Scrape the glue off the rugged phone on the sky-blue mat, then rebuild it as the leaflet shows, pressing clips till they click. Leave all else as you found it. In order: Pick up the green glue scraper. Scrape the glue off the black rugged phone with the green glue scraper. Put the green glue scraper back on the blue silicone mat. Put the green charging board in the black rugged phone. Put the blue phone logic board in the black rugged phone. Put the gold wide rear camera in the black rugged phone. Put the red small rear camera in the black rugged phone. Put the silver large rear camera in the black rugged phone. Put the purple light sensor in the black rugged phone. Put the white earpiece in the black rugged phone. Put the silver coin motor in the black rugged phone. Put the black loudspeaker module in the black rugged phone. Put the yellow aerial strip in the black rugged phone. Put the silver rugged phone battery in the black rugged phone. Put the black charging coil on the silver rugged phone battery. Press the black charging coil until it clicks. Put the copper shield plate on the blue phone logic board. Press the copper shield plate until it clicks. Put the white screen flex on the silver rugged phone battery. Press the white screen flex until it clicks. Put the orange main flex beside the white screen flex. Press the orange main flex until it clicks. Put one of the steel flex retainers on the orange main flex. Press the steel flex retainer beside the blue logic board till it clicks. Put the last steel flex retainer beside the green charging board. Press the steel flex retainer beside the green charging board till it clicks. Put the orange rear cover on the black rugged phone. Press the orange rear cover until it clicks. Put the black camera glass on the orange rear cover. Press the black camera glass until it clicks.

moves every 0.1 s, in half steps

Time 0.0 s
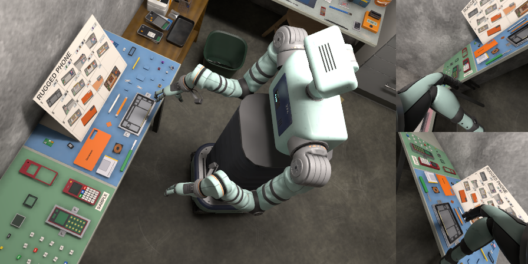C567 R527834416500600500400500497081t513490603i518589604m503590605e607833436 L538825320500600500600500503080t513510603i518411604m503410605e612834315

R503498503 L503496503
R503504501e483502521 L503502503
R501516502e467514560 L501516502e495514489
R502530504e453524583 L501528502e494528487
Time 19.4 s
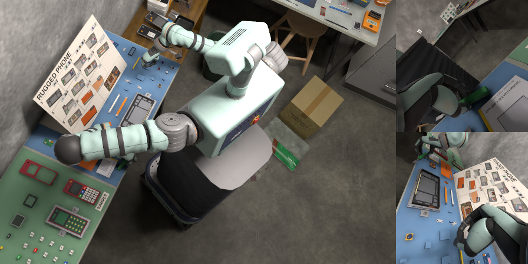C567 R506849463500600500409500458000t514533590i516542591m505537557e593832473 L487873362500600500407500536007t512471604i525455604m503448605e449768338

Lt505473488
hold
Ri500499499
R504498494498496501500 L503494501t507473488i492516492
R506500484497488503500 L503486501
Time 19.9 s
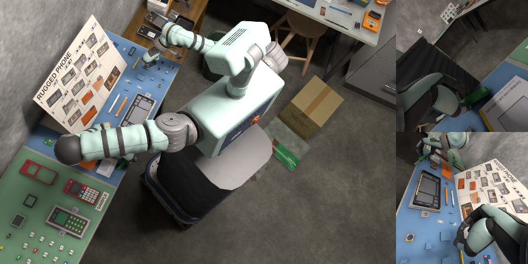C567 R506849462500600500410500456000t514533590i516543591m505537557e593832473 L487872362500600500407500536007t511472604i523454605m503449605e449768338

R512506467495476509500 L504470509
R518514446492462512500e514518477 L510454524498500501500
R524526429487450514500e512522468 L519448544493500503500
R525538417483444516500e511522465 L528448569489502505500
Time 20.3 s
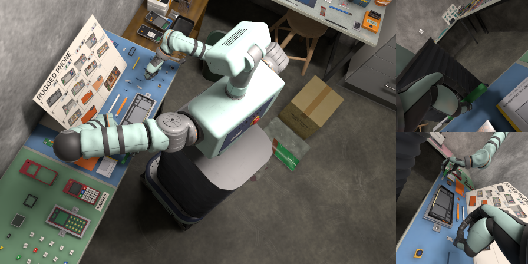C567 R508853451492599493425490434000t514533590i516543591m505537557e596836469 L489864368499600498407500536007t512471604i518452605m503450604e449764339

R523540418482444514500 L533460586487502506500
R520536426483446512500e496504491 L536474598483502505500
R515528443486458508500e493496503 L537486602481502506500
R511518465489474505500e492496501 L537494602483502507500
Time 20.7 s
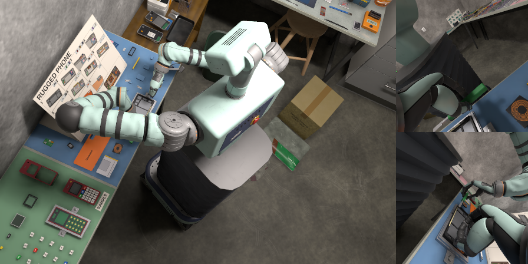C567 R512862434489597476458474413000t514533590i516543591m505537557e596838466 L497858390493598483408500538007t513471604i518452605m503450604e447767363

R509508481494486502500 L536498593485502506500
L532498584489502505500
L526498565493500503500
L518498542494500502500
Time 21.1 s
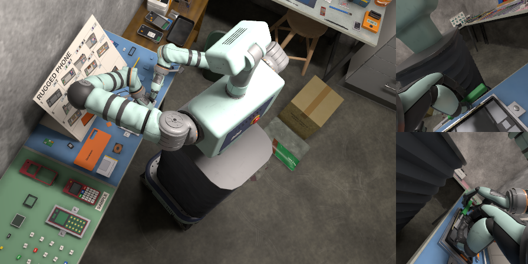C567 R513863432489596474462472412000t514533590i516543591m505537557e595837465 L503858407489596475408500539007t513471604i518452605m503450604e453771384

L509498520
hold
L502498499
hold
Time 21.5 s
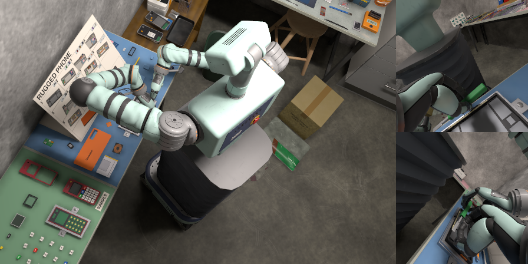C567 R513863432490596475462472412000t514533590i516543591m505537557e595837465 L504858409489596474408500539007t513471604i518452605m503450604e454772387

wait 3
L499498498
hold
hold
R501498497
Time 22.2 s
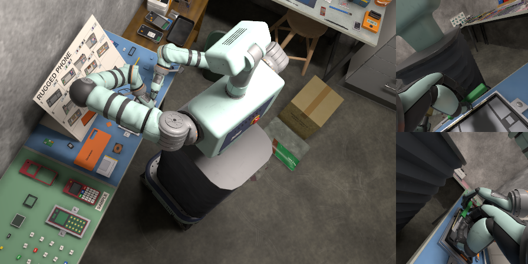C567 R513863432490596475462473412000t514533590i516543591m505537557e595837465 L503858408489596474408500539007t513471604i518452605m503450604e454772387

R498502490i500498499 L502500499497496499500
R495506483e492498501 L502504499495492498500
R493514479e491494508 L502510499492492497500
R492520477e490494507 L502514499492492497500
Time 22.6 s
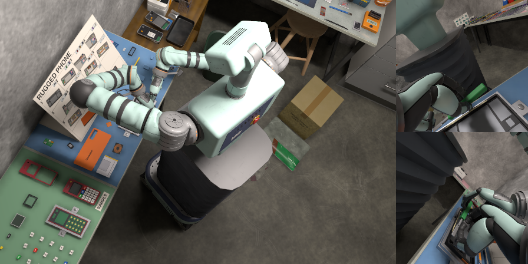C567 R512865429490596475462473412000t514533590i516542591m505537557e594837466 L503860408492595470406503535007t513471604i518452605m503450604e454774386

R495524483e493496503 L502512499
R499524492e496498502 L504508498
R501516497
R501508497 L501498497
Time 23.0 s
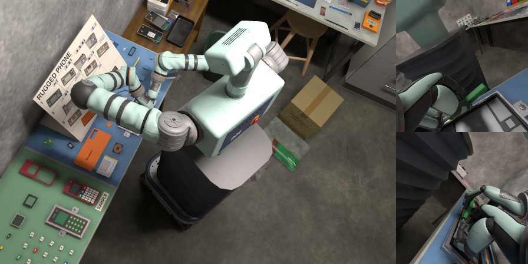C567 R510870427490596474462472412000t514533590i516542591m505537557e593837466 L504862408493595469406504533007t513471604i518452605m503450604e454776387

R500504491t501507497i501494497 L498496490
R496504480t503517489i504485489e490496502 L493496479
R485504461t505525480i505478479m500500499e478492501 L486496462
R478504444t506526478i506477477m500500498 L479496446
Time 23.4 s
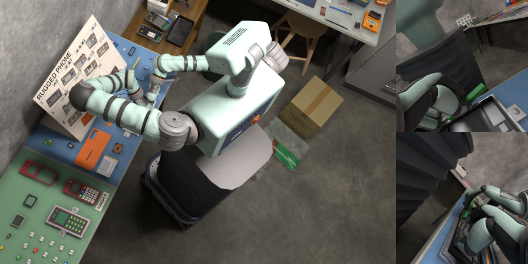C567 R509870422489596474462472412000t514534589i517542590m505537557e591836466 L502862404493595469406504533007t513471604i518452606m503451604e452775383

R475504432m500500498 L473496433
R472504425m500500498 L470496426
R470504421m500500498 L472496425
R471504423 L473496427
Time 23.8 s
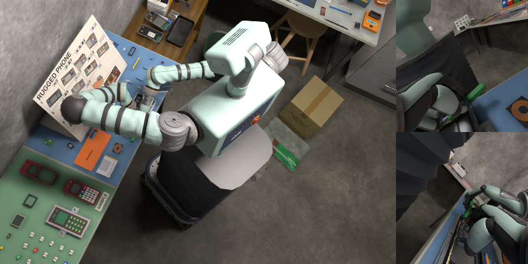C567 R502870407490596474462472412000t514535590i516542591m505537554e583836459 L495862388493595469406504533007t513471604i518452606m503451604e449772370

R473504429501500502500m500501499 L472496431
R477504436m500501499e464488476 L476496440
R485504454e469484494 L484496457
R493504473e480488498 L492496475
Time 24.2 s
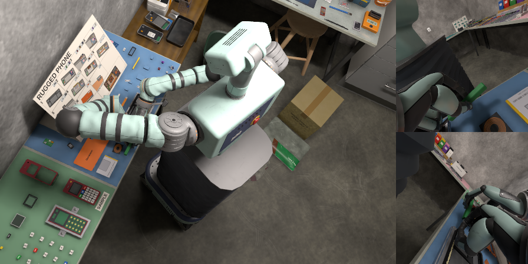C567 R497870394489596475462472412000t514535590i516542591m505538553e575833454 L490862375493595469406504533007t513471604i518452606m503451604e447768359

R502504495e492494508 L501496497
R509504516e502496521 L508496518
R519504538 L517496540
R526504556 L525496559e504510555
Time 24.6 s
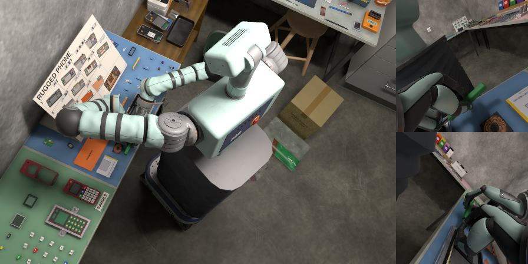C567 R498870397489596475462472412000t514535590i516542591m505538553e576832458 L491863378493595469406504533007t514471604i518452606m503451604e447769362

R531504567 L530496570
R534504573 L533496575
R534504574 L533496577i498520490m501506497
R534504573 L534496574
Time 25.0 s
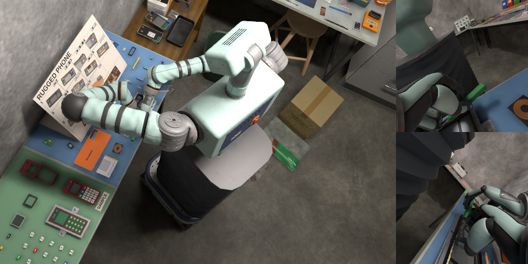C567 R503870410489596474462472412000t514535590i516542591m505538553e584832468 L496862392493594468406504533007t514471604i518452606m503451604e450773375

R529504568 L530496570
R529504562 L527496562
R522504545 L520496546
R514504527 L514496527
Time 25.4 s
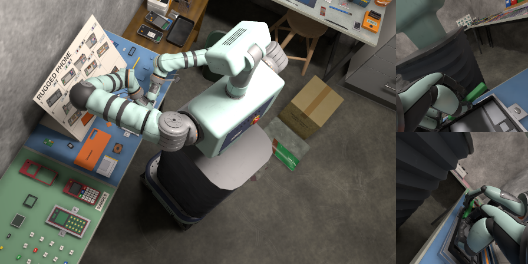C567 R510870425489596474462472412000t514535590i516542591m505538553e591831475 L503862406493595468406504533007t514471605i519452606m504451604e454776386

R507504512 L507496512
Lt503474488i497521489m500505498
hold
hold
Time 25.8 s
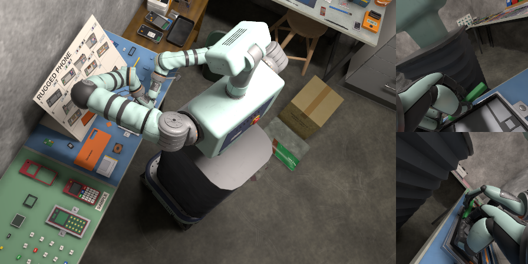C567 R510870427489596474462472412000t514535590i516542591m505538553e592831476 L504862408493595468406504533007t514471605i519452606m504451604e454776387

R502498499 L500490500
R503488501 L499482498
R500472511504506498500t506524480i506478479 L495478485502500499500i499520490
R499456527507516497500t505521483i505481482 L491478465504500498500
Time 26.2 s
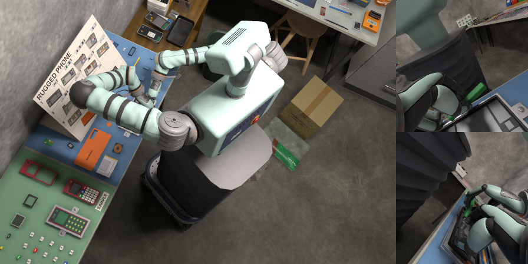C567 R510867428489596476460473412000t514535590i516542591m505538553e592829477 L503860407493595469406504533007t513471604i517452605m503451604e453774385

R495456548510530493500t504518487i504483486m500499501 L482486438508500499500
R493466569514542492500i504484486m500499502e520478531 L473494418512500497500
R487478582517552488500t504519486i504483486e520480526 L469498404515502495500i501519491
R486488589518558486500t504520485i504482484e515480524 L468498396517502495500
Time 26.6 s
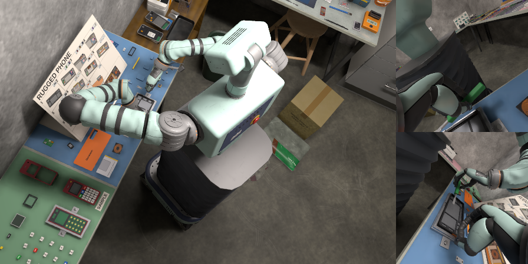C567 R509861440490599486439483423000t514535590i516542591m505537554e596825484 L498858394495597476406504533007t512471604i516452605m503451604e448769367

R487494586515554485500m500501499e507482521 L467506394517502495500
R489496576512544486500t504517487i504485487m500500498 L467516399517502495500
R492498556507532491500t503513490i503488490m500500498 L470530411513502494500
R496498532504520494500t502510492i503491492m500500498 L476542423509502496500
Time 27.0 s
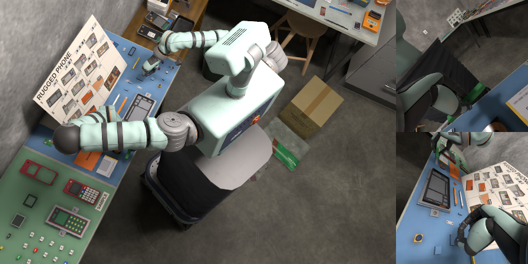C567 R506860458498600498414497449000t514535590i516542591m505537553e597821488 L491861372500600490406503535007t513471604i516451605m503451604e448765343

R500498515t502507494i502493494m500501498 L484544448
R502498506502502499500t501504496i502497497m500501498 L493540473503502501500
R503498501t501499499i501502500 L500528489
Rt500499499m500500501 L501514497
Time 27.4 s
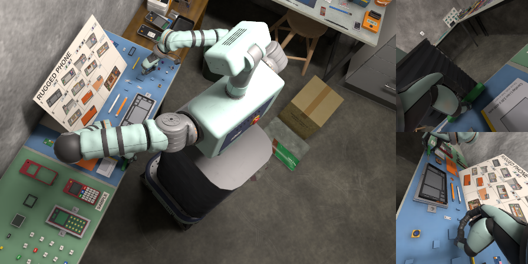C567 R506860461500600500411500455000t514534589i518542590m505538551e597821488 L487871363501600494407503536007t513471604i516451605m503451604e449769339

Rm500499504 L503504501
Rt501505497i501496497m500499505
Rt503515490i503486489m500499504
Rt505522481i504480480m500500501 L502498499
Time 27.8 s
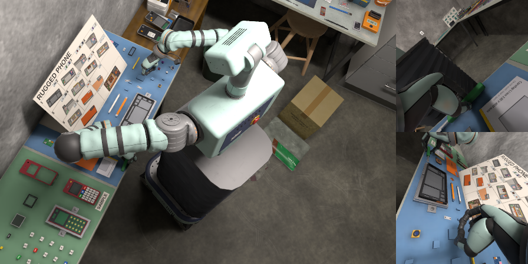C567 R506860461500600500411500455000t514535588i518542589m505537555e597821488 L487872363501600494407503536007t513471604i516451605m503451604e449770340

Rt504519484i503483484m500500498 Lt503480492i501515493m501504498
Rt504515488i504486488 Lt501493498i500505498m500501499
Rt504511492i504489492m500500498 Lt500501500i499500500m500499500
Rt503507495i503493495m500500498 Lt500502500i499499500
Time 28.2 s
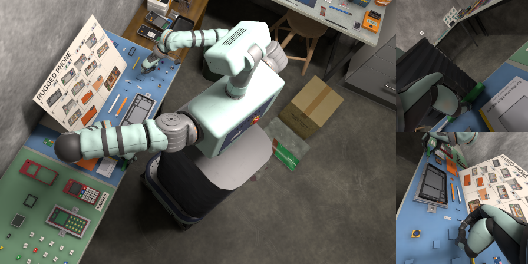C567 R506860461500600500411500455000t513535588i516542590m505537553e597821488 L487872363501600494407503536009t512472604i516450606m504450604e449770340

Rt502503498i502497498m500500498 Lt500502500i500499500m500498500
Rt501498501i501502501m500501498 Lt500502500i500498500m500497500
Rt501497501i501503501m500501500 Lt500506500i500494500m500494501
Rm500500502 Lt501511500i501490500m500491501
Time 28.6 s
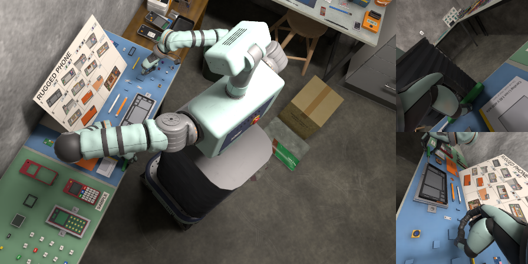C567 R506860461500600500411500455000t514533588i518544590m505538551e597821488 L487872363501600494407503536015t512475604i516447606m504447604e449770340

Rt501503498i501497498m500499504 Lt501511500i501492500
Rt503515490i503486489m500499504 Lt501509499i502496499m500496500
Rt500497502i498504502m500499509 Lt500506500
Rt500498503i499503503 Lt500501500i501500500
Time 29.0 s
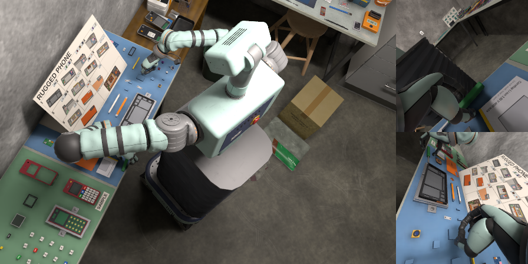C567 R506860461500600500411500455000t514535587i517543589m505536557e597821488 L487872363501600494407503536033t513486604i517440605m504440605e449770340

Lt500497500
Rt500501501i500500501 Lt500496500
L503496501t499496500
Rt502510493i502490492m500500499 L503490501
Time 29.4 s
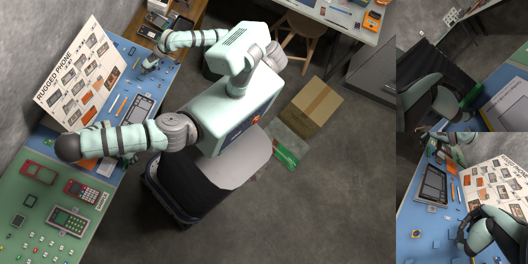C567 R506860461500600500411500455000t514533590i516545592m505536562e597821488 L487872363501600494407503536030t513483604i518439605m504440605e449770340

Rt504520484i504481483m500500497 L502480499500498500500
Rt505521481i506480481 L502466499500488500500
Rt504517487i505484487m500500497 L499454503500476500500
Rt503513490i504488490m500500497 L496452506502460499500
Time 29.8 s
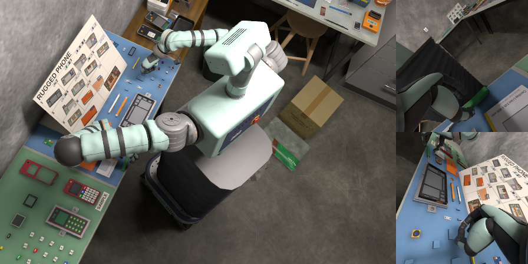C567 R506860461500600500411500455000t515536588i516543590m505536559e597821488 L487866363501600494404503528029t512481604i518439605m504440605e450765334

Rt502509493i503491493 L492460508503444501500t500501500
Rt501504496i502495496m500500497 L489472509501434502500
Rt500500499i501500499 L488484512501432502500
Rt499496501i499503502m500500497 L486494517503432501500
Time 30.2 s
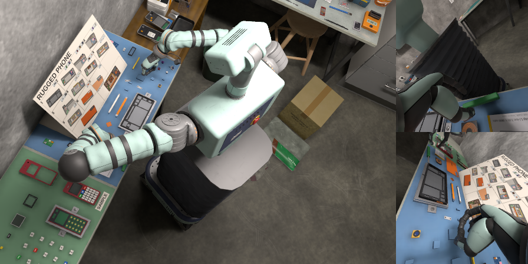C567 R506860461500600500411500455000t515535588i519543589m505537556e597821488 L484860365502600496402502481030t512482604i518439605m504440605e456759322

L480496520503432501500
Rt500498501i499502501m500501500 L476498521503430501500
Rt502510494i502491493m500501502 L475498524501430502500
Rt504520486i504481484 L475498524502430504500
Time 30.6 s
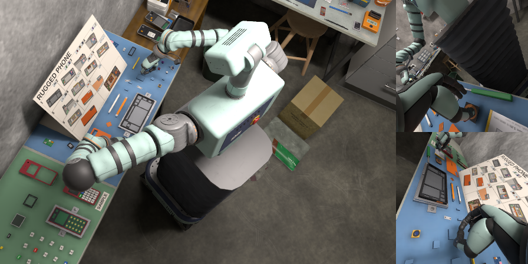C567 R506860461500600500411500455000t515534588i516544590m505537555e597821488 L479860370503600498425501434030t512482604i518439605m504440605e460757316

Rt505523481i506480481m500500499 L477496523502432504500
Rt504519485i505483485m500500498 L479496522501432502500
Rt503516489i504486489m500500498 L483496521501430502500
Rt502512492i503489492m500500498 L486496517500430504500
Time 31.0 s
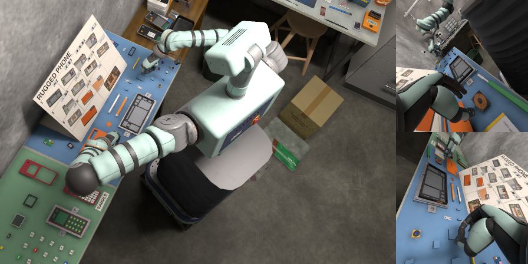C567 R506860461500600500411500455000t515536588i516543590m505537554e597821488 L474860375502600500468501405030t512482604i518439605m504440605e462756313

Rt501507495i502493495m500500498 L487496516500432504500
Rt501503498i502497498m500500498 L490496513501436502500
Rt500498500i501501500m500501498 L495496509501442502500
Rt500496501i500503502m500501499 L497496508499456503500
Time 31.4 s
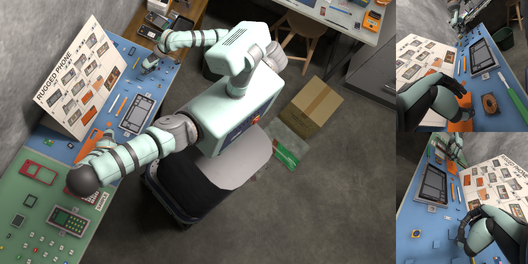C567 R506860461500600500411500455000t515535588i518544590m505538551e597821488 L471860378501600500517500401030t512482604i518439605m504440605e462757312

Rm500500502 L500498504499472503500
Rt500503498i500497498m500499504 L501498502501488502500
Rt502515490i503486489m500499504
Rt505523482i505479480
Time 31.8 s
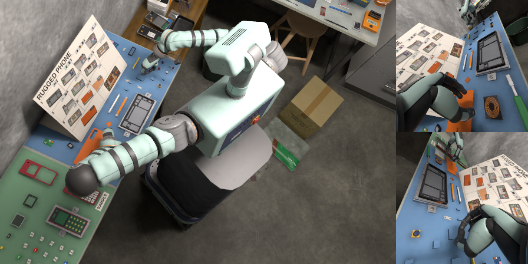C567 R506860461500600500411500455000t515535587i517543589m505537555e597821488 L470860378500600500529500404030t512482604i518439605m504440605e461758313

Ri505481483m500501499 L503496501500500500500
Rt504518487i505484487m500500498
Rt500498503i500502503m500499508
Rt500496502i500504502m500499508
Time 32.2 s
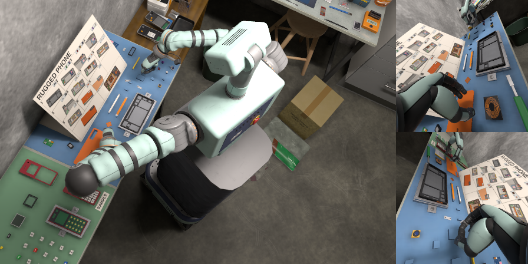C567 R506860461500600500411500455000t514535588i516543590m506537556e597821488 L470860378500600500529500404030t512482604i518439605m504440605e461758313

Rt500497501i500503501m500500505
Ri500501500m500501499 Li500498500
Rt500501500i500499500m500500498 Lt500506501i499491501m500507497
Ri500498500m500500498 Lt500516502i497482501m501520481
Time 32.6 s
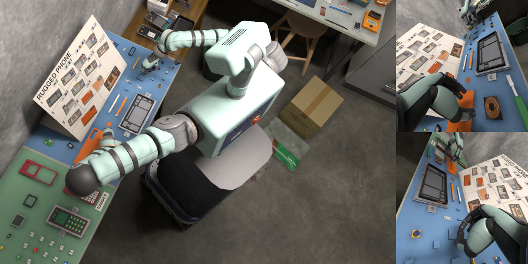C567 R506860461500600500411500455000t514533589i516546591m506537560e597821488 L470860378500600500529500404032t512483604i518436606m504441604e461758313

Rm500500498 Lt501524500i496477499m501521468
Lt500522498i498481497m499513468
Rt500501500 Lt500513497m500506480
Ri500499499 Lt500506498i498496498m501500490
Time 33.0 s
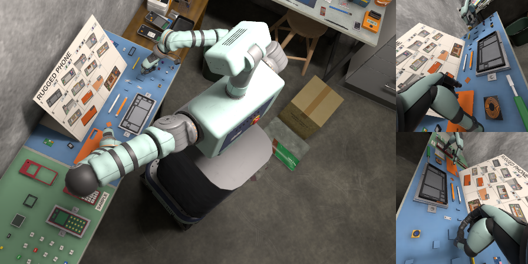C567 R506860461500600500411500455000t514533589i516544591m506537558e597821488 L470860378500600500529500404057t512508604i515414605m504463569e461758313

Lm501501494
Rt501502500i500498499
Rt501508496i501493496
Rt503516490i503485490m500500499
Rt502512493i502489493m500500497
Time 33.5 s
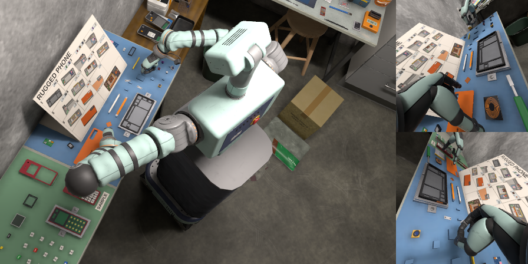C567 R506860461500600500411500455000t515535590i516543590m506537557e597821488 L470860378500600500529500404059t513510603i513414605m505464563e461758313

Rt501506496i501494497
Rt500502499i500498500m500500498 Le503504492
Rt500500499i500501500m500500498
Rm500501499 Le505508491
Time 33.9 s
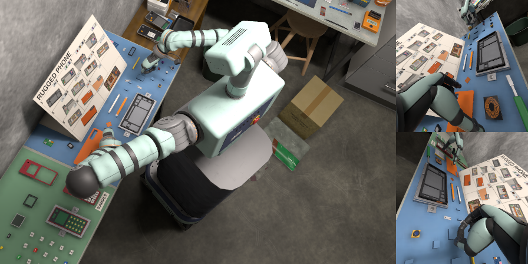C567 R506860461500600500411500455000t514534590i516543591m506537554e597820488 L470860378500600500529500404059t513510603i513414605m505464563e462759312

Rm500500501
Ri500499500m500500502 Le507510491
Rt501503499i501496499m500500503
Rt503514491i503486490 L498498496t500492501i499504500e507506491
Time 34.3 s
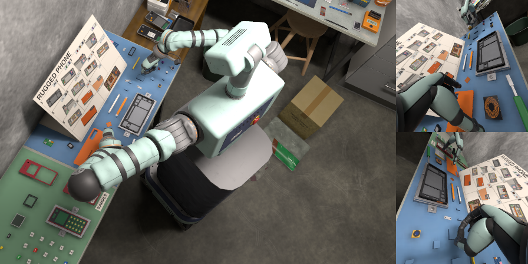C567 R506860461500600500411500455000t515535589i517543591m506537556e597821488 L470860378500600500529500404058t513510603i513415605m505464563e463760310

Rt503516490i503486489m500500498 L489496494501504502500t500488497i499509494e507498491
Rt502511494i502491493 L471496489500506500500t500485491i500510490
Rt501506497i501495497 L446496480500512500500t500487487i501508488
Rt501501499i501500499m500500498 L423498474501518502500t500490490i501508490
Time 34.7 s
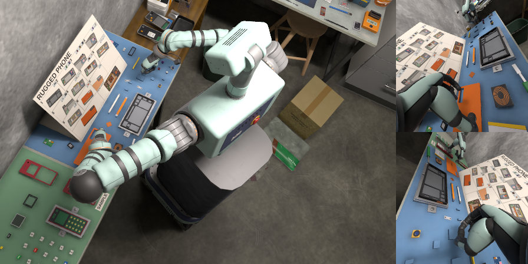C567 R506860461500600500411500455000t514535589i517543591m506537554e597820488 L461860375500600500522500402033t513492594i513428595m505464563e464758308

Rt500499500i500501500m500501498 L410498469501524502500t501489495i501510495
Rt500499500m500501500 L404498465500528500500t501490498i501510497
Rm500500502 L402496464500534500500t500497499i500502499m500500499
Rm500499503 L401496467500538500500t500494498i500506498m500500498e493542499
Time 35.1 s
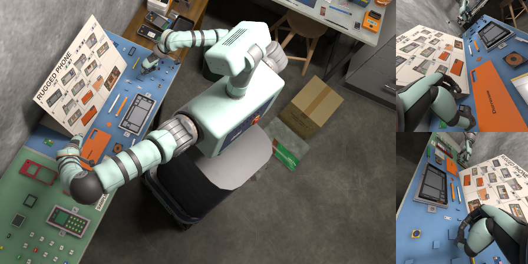C567 R506860461500600500411500455000t514534589i516544591m506538554e597820488 L442860369500600500502500400020t514483591i514438591m505464563e465759308

Rt503512493i503489493m500499503 L398500470500540500500t500499500i500503500m500500499
Rt505521484i505481483 L397506475500540500500
Rt505521482i506481482m500501498 L397518494501536502500m500500501
Rt504518486i505484486m500500498 L407530516498530501500t500495499i501507498m500500499
